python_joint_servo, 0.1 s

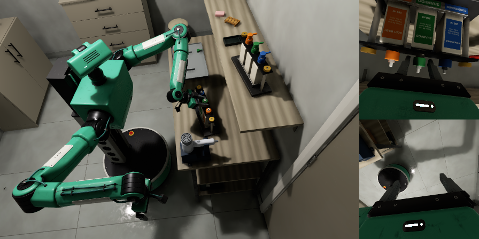R joints 18 116 -8 105 117 -95 10, 403 -565 330, 0 0 -100, 0 -100 0, 110. L joints 107 19 -113 119 -132 96 122, 593 78 171, 77 28 -57, -33 94 1, 48. Torso joints 528. Base. Camera 650 -773 1250, -15 55 -82, 99 11 -10
right.servo_j([0.317, 2.031, -0.133, 1.829, 2.049, -1.652, 0.174])
right.gripper.move(0.110)
left.servo_j([1.861, 0.338, -1.970, 2.073, -2.307, 1.674, 2.125])
left.gripper.move(0.048)
torso.move(0.528)
base.move(0.000, 0.000, 0.000)

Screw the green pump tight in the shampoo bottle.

right.servo_j([0.316, 2.032, -0.131, 1.829, 2.049, -1.652, 0.174])
left.servo_j([1.857, 0.392, -1.890, 2.031, -2.143, 1.589, 2.019])
